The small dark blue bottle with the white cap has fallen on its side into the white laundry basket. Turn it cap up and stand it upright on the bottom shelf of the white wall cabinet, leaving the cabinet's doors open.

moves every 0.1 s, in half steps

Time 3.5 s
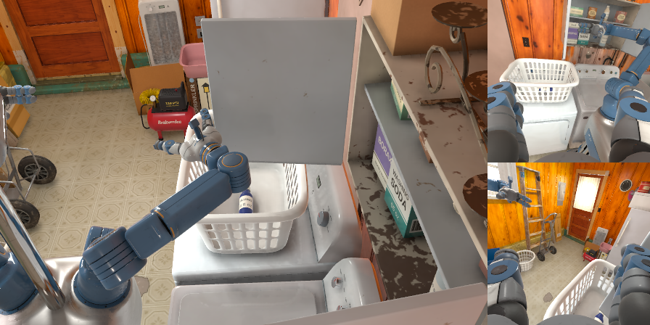C542 R447677487441507580579489560115t500428616i515570617m485570617e420680394 L318681537597517484487483402115t500572616i515429617m485429617e263670468

hold
R496504505496500498500
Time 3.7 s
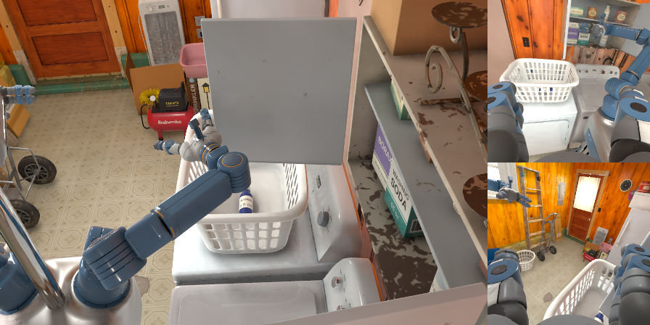C542 R446677487441507580579489560115t500428616i515570617m485570617e420680394 L318681537597517484487482402115t500572616i515429617m485429617e263670468

R488512512491498496500
R476524527483496493500
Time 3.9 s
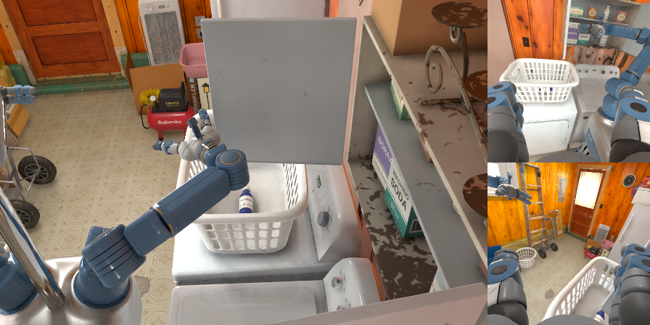C542 R445679489440512579579490561115t500428616i515570617m485570617e419679395 L318682536597517484487483402115t500572616i515429617m485429617e263670468

R465536542476496490500
R455544555470496488500
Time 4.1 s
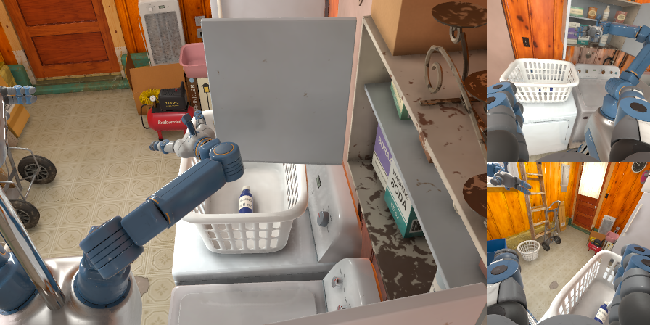C542 R441683494439522576577494563115t500428616i515570617m485570617e418676398 L318682537597517484487482402115t500572616i515429617m485429617e263670468

R450550564468496484500
R448552567468498482500
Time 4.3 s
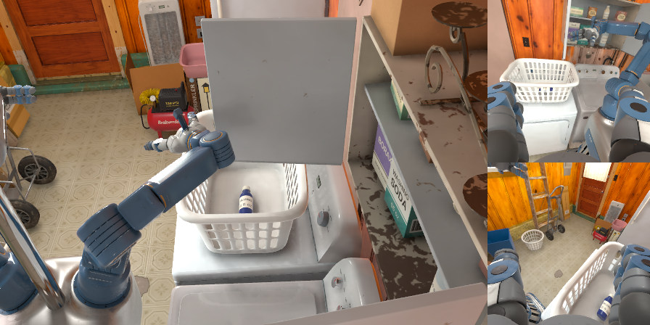C542 R435689502440535572576497565115t500428616i515570617m485570617e417672402 L318682537597517484487482402115t500572616i515429617m485429617e263670468

R447552571468498482500
R450554574468500482500
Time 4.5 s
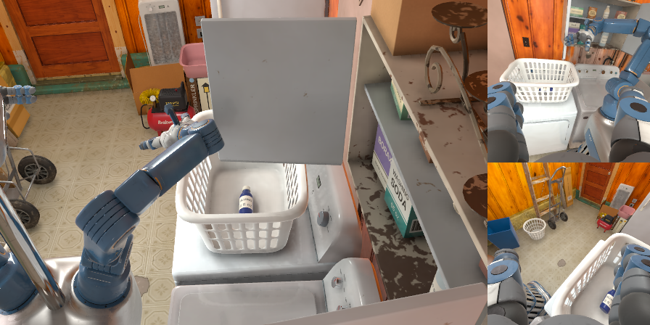C542 R429694509442547567575500566115t500428616i515570617m485570617e416669408 L318682536597517484487482402115t500572616i515429617m485429617e263670468

R453554576469500481500
R457554577469502481500
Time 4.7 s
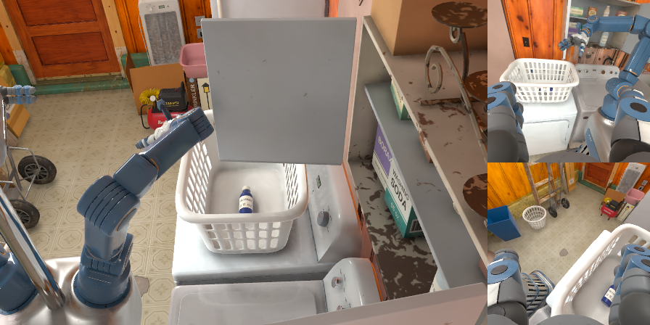C542 R424701518446559560576502566115t500428616i515570617m485570617e416665415 L318682537597517484487482402115t500572616i515429617m485429617e263670468

R463554578470502479500
R475552576470504479500
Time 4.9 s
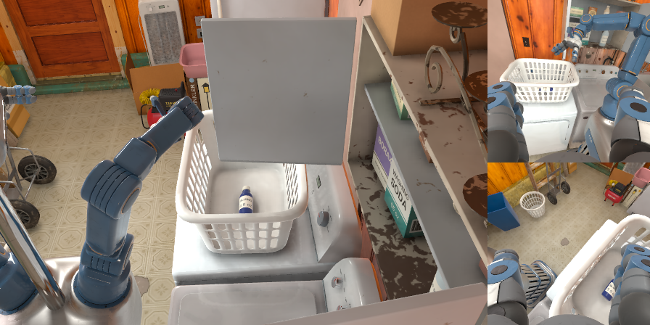C542 R420707527452570553576503565115t500428616i515570617m485570617e417663424 L317682537597517484487482402115t500572616i515429617m485429617e263670468

R488552575472504480500
R502550572472506480500
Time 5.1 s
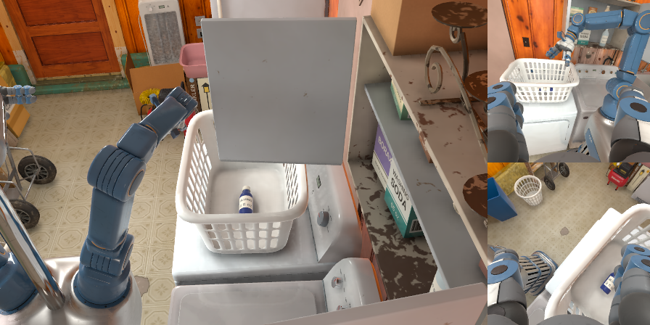C542 R419712535459579545578505563115t500428616i515570617m485570617e418661434 L317682537597517484487482402115t500572616i515429617m485429617e263670468

R515550569470508479500
R531548565472510480500
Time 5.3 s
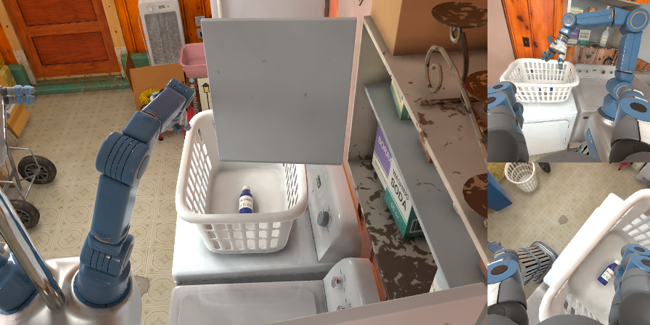C542 R422718543466587537580505560115t500428616i515570617m485570617e419661446 L318682537597517484487482402115t500572616i515429617m485429617e263670468

R546548560471510481500
R560548553471512481500
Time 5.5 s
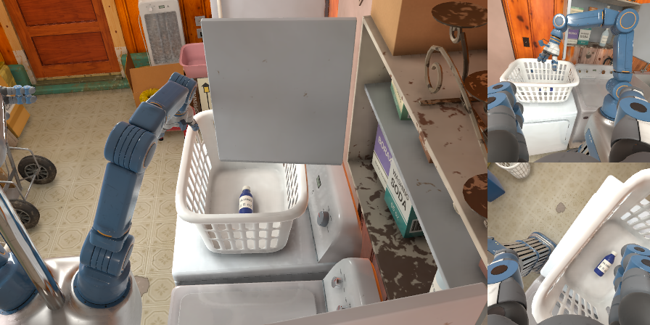C542 R427723549474592528583506556115t500428616i515570617m485570617e421662457 L317682537597517484487482402115t500572616i515429617m485429617e263670468

R569550548473516482500
R576554542473518482500
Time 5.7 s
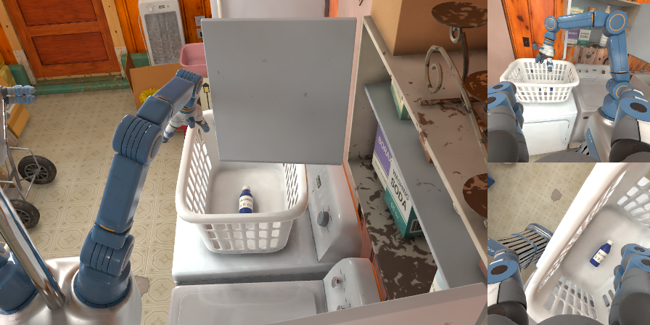C542 R435729554482596519586506550115t500428616i515570617m485570617e422665468 L318682537597517484487482402115t500572616i515429617m485429617e263670468

R580556536473518482500
R583558530475520483500
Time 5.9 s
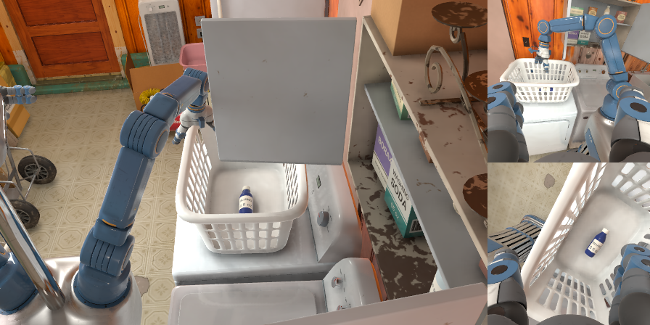C542 R444735558489599510590506543115t500428616i515570617m485570617e424670478 L317682537597517484487482402115t500572616i515429617m485429617e263670468

R581562523476520486500
R575568518476522486500
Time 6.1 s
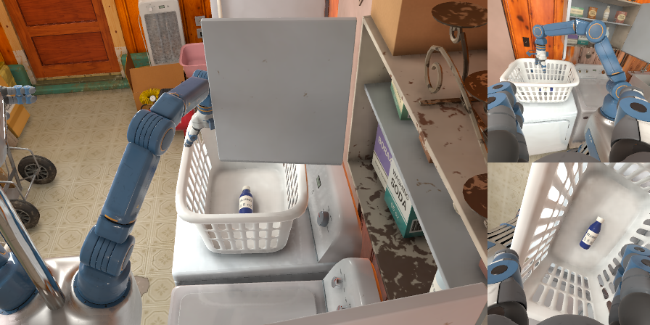C542 R453742561494600501594505535115t500428616i515570617m485570617e425676487 L318682537597517484487482402115t500572616i515429617m485429617e263670468

R568574513476524484500
R562580508476524484500
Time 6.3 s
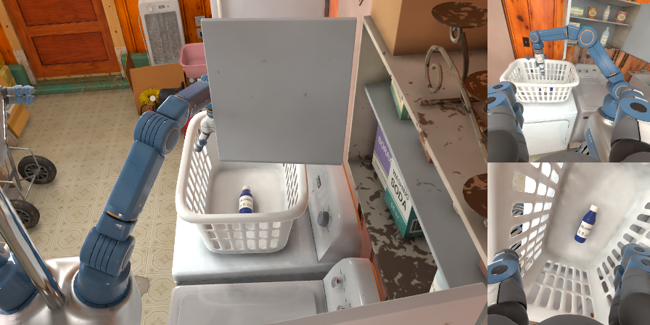C542 R460751562500600492597502526115t500428616i515570617m485570617e427683495 L318682537597517484487482402115t500572616i515429617m485429617e263670468

R557586504478524486500
R550594499479524487500
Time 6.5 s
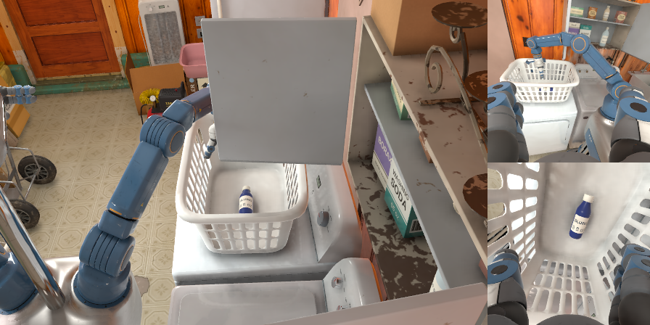C542 R466760562504599483599499517115t500428616i515570617m485570617e428691502 L317682537597517484487482402115t500572616i515429617m485429617e263670468

R543598496482522486500
R535598493486520488500
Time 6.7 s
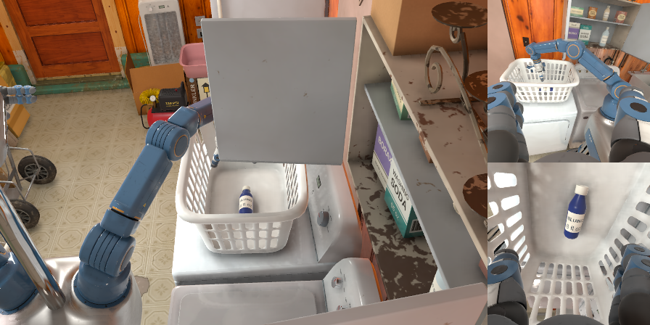C542 R471772562507597476599495509115t500428616i515570617m485570617e429700508 L318682537597517484487482402115t500572616i515429617m485429617e263670468

R528600490488518488500
R522600488489514491500
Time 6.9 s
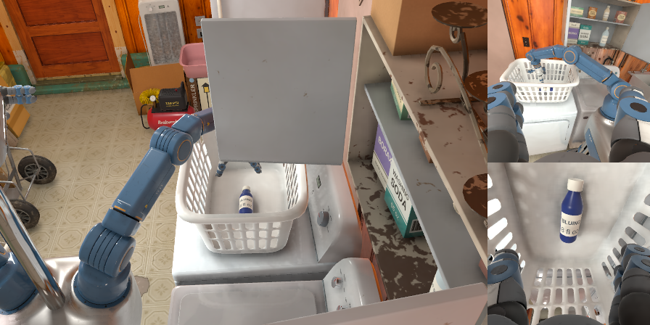C542 R473783561509595471600491503115t500428616i515570617m485570617e430708512 L317682537597517484487482402115t500572616i515429617m485429617e263670468

R518596488492510492500
R514584488495508496500
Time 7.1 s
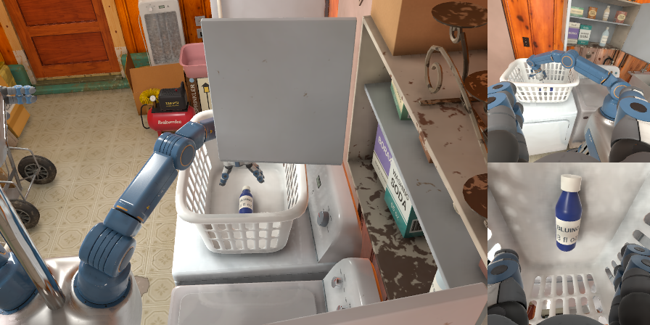C542 R475793560510594468599489499115t500428616i515570617m485570617e431715514 L318682537597517484487482402115t500572616i515429617m485429617e263670468

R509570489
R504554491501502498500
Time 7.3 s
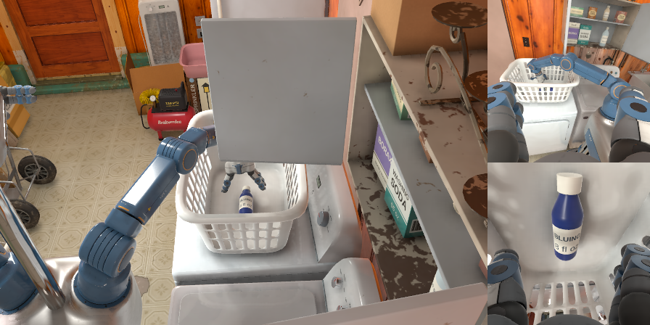C542 R476800558510594467599489498115t500428616i515570617m485570617e432720515 L318682537597517484487482402115t500572616i515429617m485429617e263670468

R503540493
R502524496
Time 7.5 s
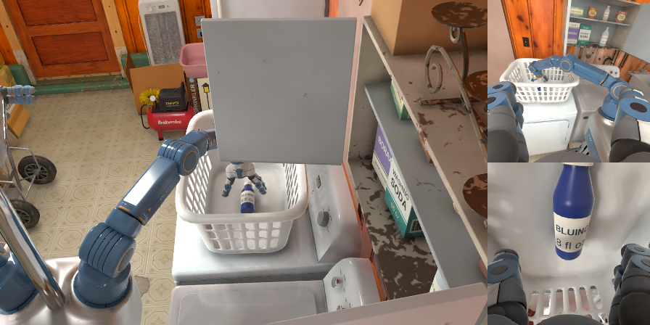C542 R476804558510594467599488498115t500428616i515570617m485570617e432722515 L318682537597517484487482402115t500572616i515429617m485429617e263670468

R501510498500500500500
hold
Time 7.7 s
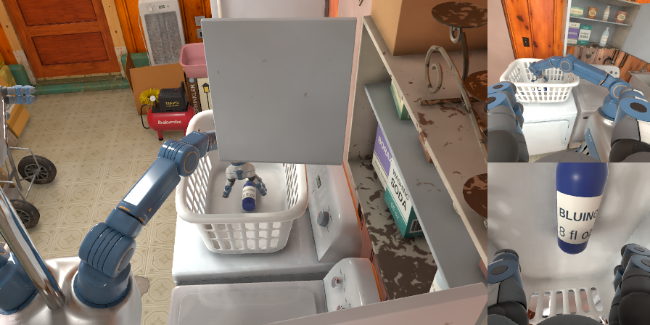C542 R476805558510594467599488498115t500428616i515570617m485570617e432723516 L318682537597517484487482402115t500572616i515429617m485429617e263670468

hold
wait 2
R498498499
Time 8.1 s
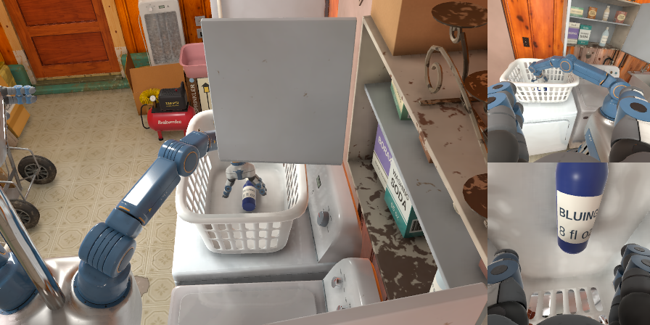C542 R476805558510594467599488498115t500428616i515570617m485570617e432723516 L318682537597517484487482402115t500572616i515429617m485429617e263670468

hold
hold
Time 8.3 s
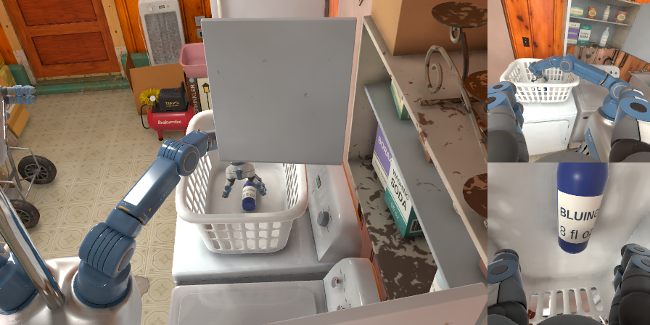C542 R476805558510594467599488498115t500428616i515570617m485570617e432723516 L318682537597517484487482402115t500572616i515429617m485429617e263670468

R502498501
R506502516507500499500t500505500i500494500m500494500
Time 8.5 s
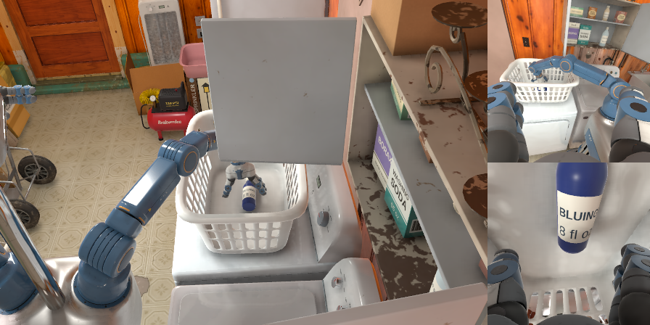C542 R476805558510594468599488498115t500428616i515570617m485570617e432723516 L318682537597517484487482402115t500572616i515429617m485429617e263670468

R510508532513502499500t500511500i500488500m500488500
R513514542518502499500t500511500i500489500m500489500
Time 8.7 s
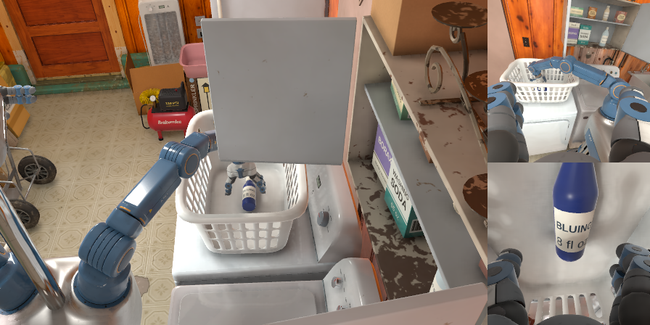C542 R478806563510596473599488496105t500435617i515562618m485562618e433725516 L317682537597517484487482402115t500572616i515429617m485429617e263670468

R513520542518502499500t500510499i500490499m500490499
R509522530513502499500t500510499i500490499m500490499
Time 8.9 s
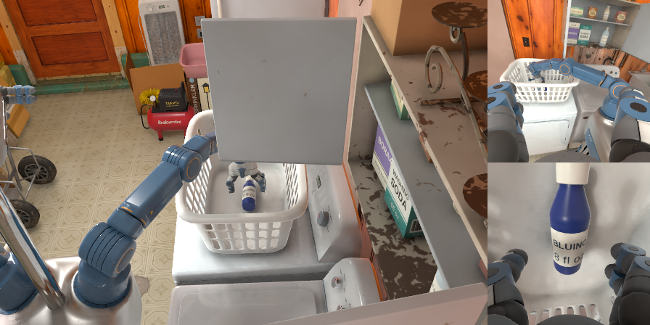C542 R479808567511597479599488495094t500441616i515557618m485557618e433730516 L318682537597517484487482402115t500572616i515429617m485429617e263670468

R506522516507500499500t500511500i500489500m500489500
R503514503t500502500i500499500m500499500
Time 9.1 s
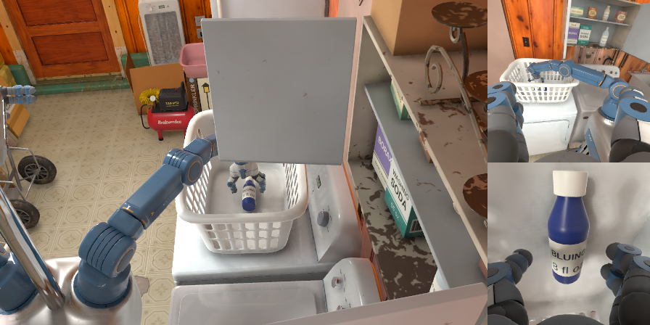C542 R480810568511598481599487494082t500447616i515551617m485551617e434733516 L318682537597517484487482402115t500572616i515429617m485429617e263670468

R500504500t500510500i500493500m500493500
Rt500504500i500496500m500496500
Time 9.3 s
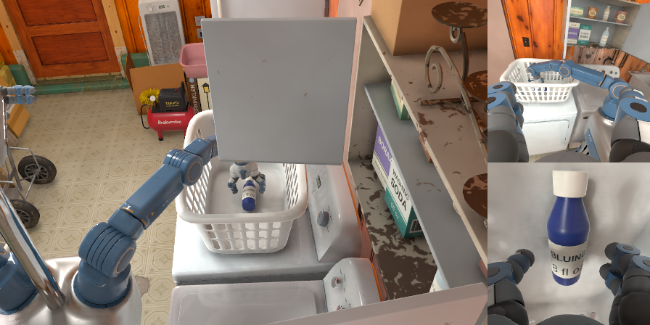C542 R480811568511598481599487495078t500449616i515550618m485550618e434733516 L318682537597517484487482402115t500572616i515429617m485429617e263670468

hold
R500502500t500505500i500495500m500495500
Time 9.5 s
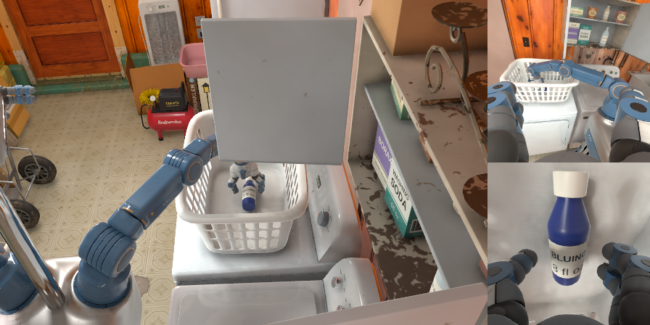C542 R479811568511598481599487495074t500451616i515548618m485548618e434733516 L318682537597517484487482402115t500572616i515429617m485429617e263670468

R501516498
R502530496i500495500m500495500
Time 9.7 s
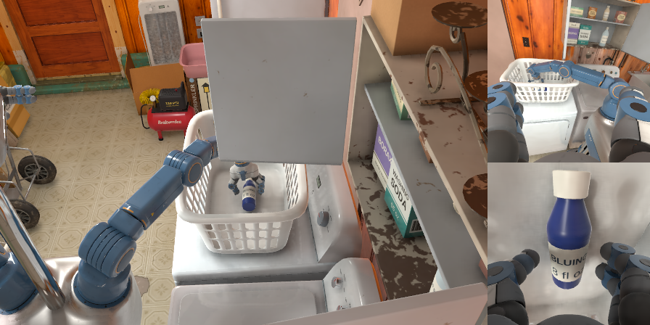C542 R480813568511598481599487495068t500454616i515545618m485545618e434735516 L317682537597517484487482402115t500572616i515429617m485429617e263670468

R502532496502498501500t500505500i500495500m500495500
R502526496t500505500i500495500m500495500
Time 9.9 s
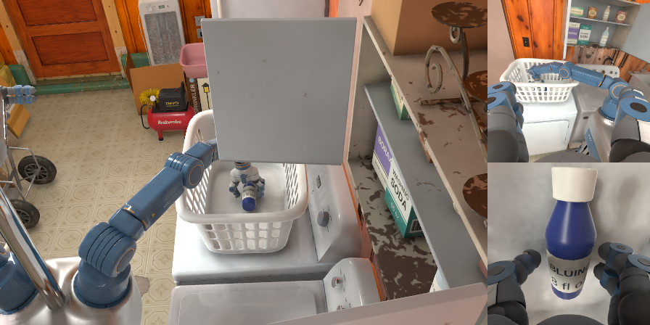C542 R480816568511598482599488495064t500456616i515543618m485543618e434737516 L318682537597517484487482402115t500572616i515429617m485429617e263670468

R500514496t500505500i500495500m500495500
Rt500505500i500495500m500495500
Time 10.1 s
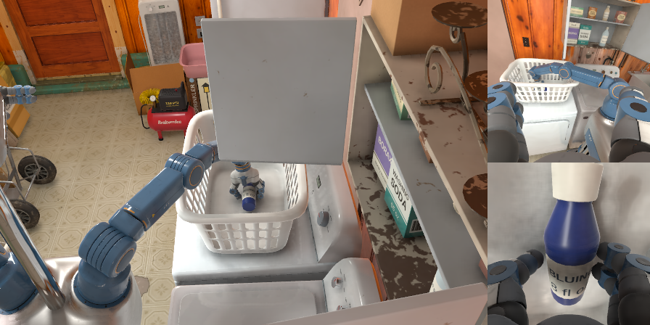C542 R480818567511598482599488495059t500459616i515540618m485540618e434737516 L318682537597517484487482402115t500572616i515429617m485429617e263670468

Rt500505500i500495500m500495500
Rt500506500i500495500m500495500
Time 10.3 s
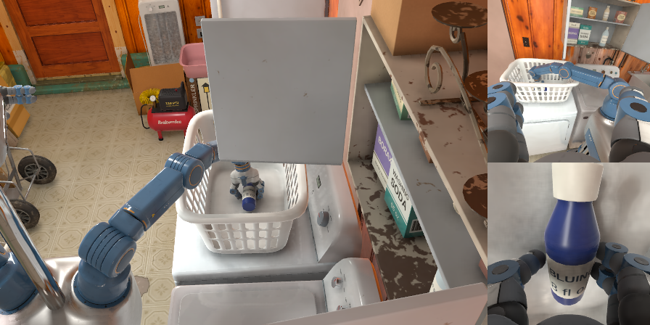C542 R480818567511598482599488495053t500462616i515538618m485538618e434737516 L318682537597517484487482402115t500572616i515429617m485429617e263670468

Rt500506500i500495500m500495500
Rt500506500i500494500m500494500
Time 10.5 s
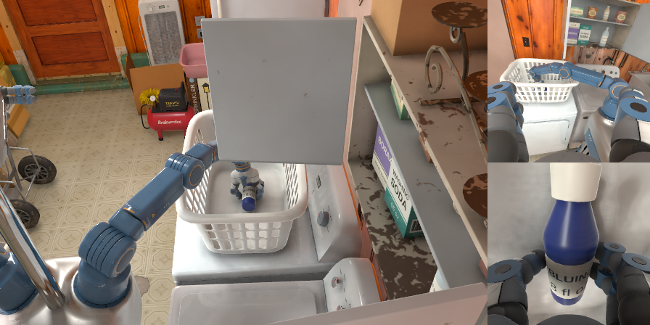C542 R480818567511598482599488495048t500465616i515536618m485535618e434737516 L318682537597517484487482402115t500572616i515429617m485429617e263670468

Rt500501500i500499500m500494500
Rt500508497i500494498m500494498
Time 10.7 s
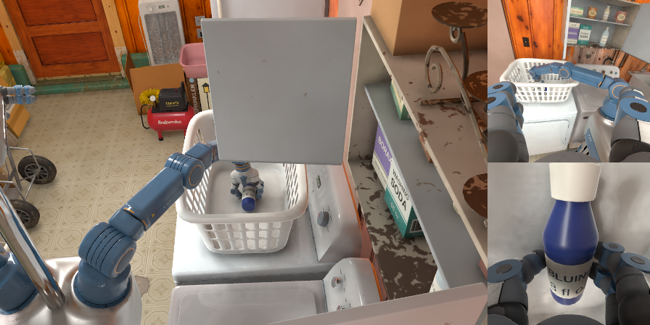C542 R480818567511598482599488495048t500464617i515535618m485534618e434737516 L317682537597517484487482402115t500572616i515429617m485429617e263670468

Rt500515494i500489496m500489496
Rt500521491i500484494m500485494
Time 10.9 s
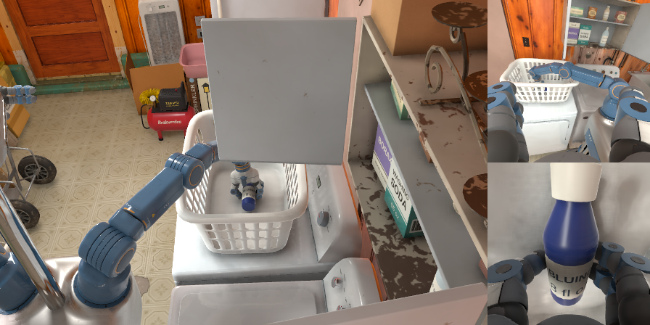C542 R480818567511598482599488495045t500467616i515534617m485534617e434737516 L318682537597517484487482402115t500572616i515429617m485429617e263670468

Rt500519492
Rt500519492i500484494m500484494
hold
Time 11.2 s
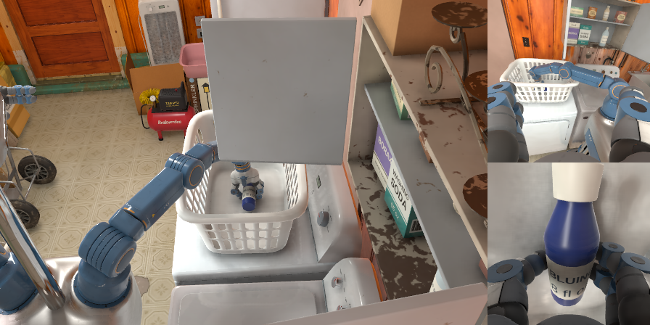C542 R480818567511598482599488495044t500468615i515534617m485534617e434737516 L318682537597517484487482402115t500572616i515429617m485429617e263670468

hold
R500480500
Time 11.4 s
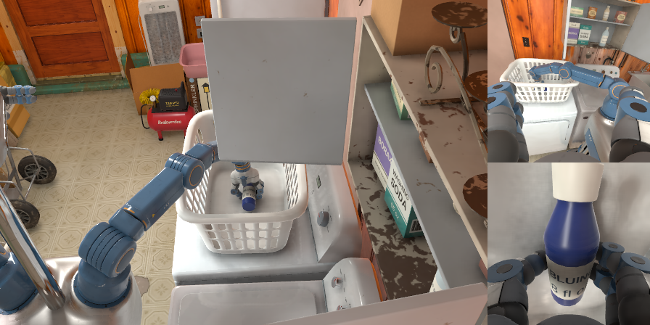C542 R480818567511598482599488495044t500468615i515534617m485534617e434737516 L318682537597517484487482402115t500572616i515429617m485429617e263670468

R499462497
R495440496
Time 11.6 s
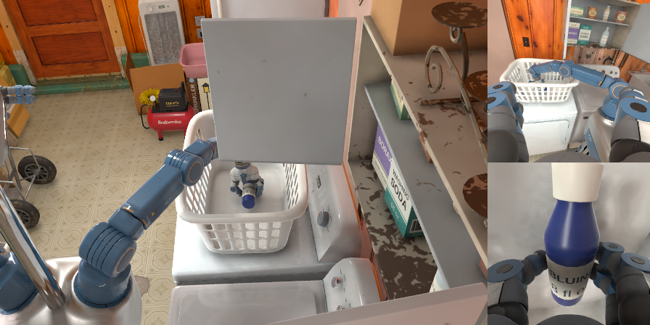C542 R480813567511598482599488495044t500468615i515534617m485534617e434734516 L318682537597517484487482402115t500572616i515429617m485429617e263670468

R490420494501502498500
R485404489
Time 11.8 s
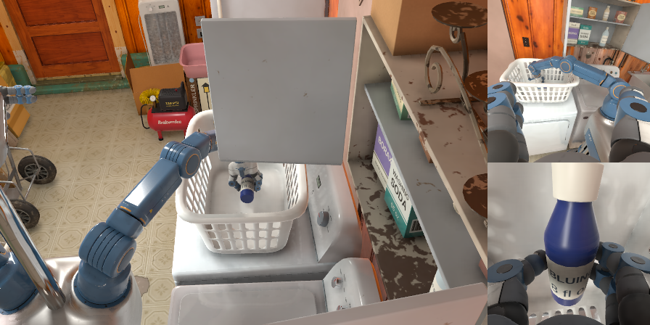C542 R478803566512598482599487495044t500468615i515534617m485534617e433725515 L318682537597517484487482402115t500572616i515429617m485429617e263670468

R481398483502504496500
R475396477502506494500
